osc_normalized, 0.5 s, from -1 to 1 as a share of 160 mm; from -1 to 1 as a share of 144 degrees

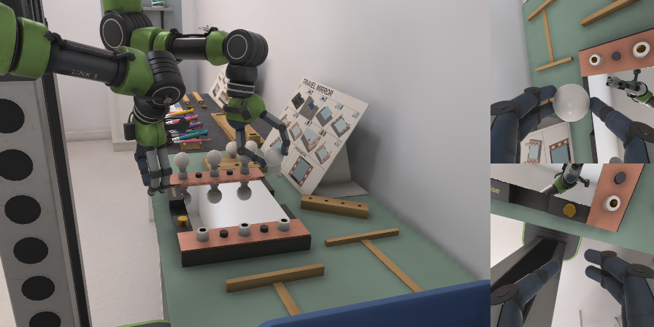R 125 -124 152, 0 0 -100, 34 -94 0, 31, tips 0 -24 145, 12 23 146, -12 23 146. L 390 -109 189, 48 -32 -82, -80 22 -55, 38, tips 0 28 145, 12 -27 147, -12 -27 146. Base. Camera 90 -908 505, 27 89 -37, 96 -28 3

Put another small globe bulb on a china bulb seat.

[0.002, -0.005, -0.001, 0.000, 0.000, 0.000, 0.52, 0.000, 0.000, 0.000, 0.000, 0.000, 0.000, 0.000, 0.000, 0.000, 0.032, -0.297, -0.340, 0.081, 0.088, 0.044, 0.63, 0.000, 0.000, 0.000, 0.000, 0.000, 0.000, 0.000, 0.000, 0.000, 0.000, 0.000, 0.000]
